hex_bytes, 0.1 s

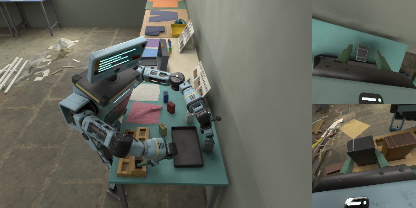R -114 1066 753, -87 49 3, 3 -1 100, 58. L 338 1048 903, 39 92 0, -1 0 -100, 66. Base. Camera 1975, -1 64 77, 100 2 0

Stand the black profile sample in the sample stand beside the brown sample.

7E880180E8008008008FC80080080080080080065A800800800
